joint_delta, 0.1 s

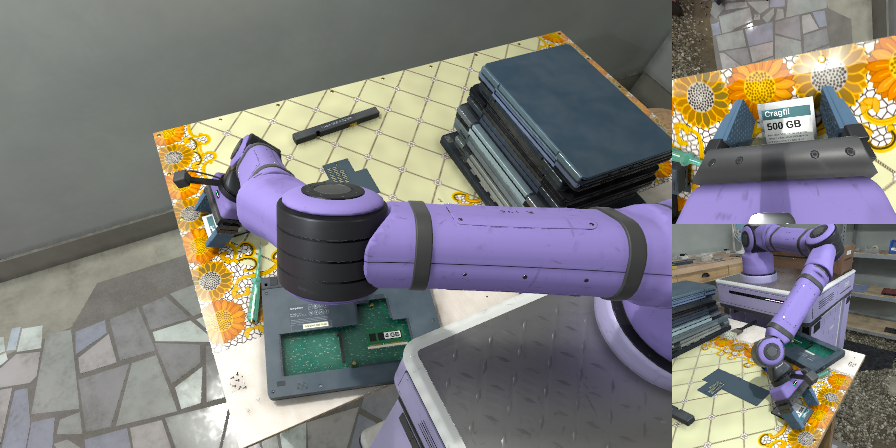R joints -71 86 -53 81 121 66 62, 770 485 21, 0 60 -80, 100 0 0, 82. Camera 214 471 798, 50 -24 -83, -39 -92 4

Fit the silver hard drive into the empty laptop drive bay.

R501501501498500499501461
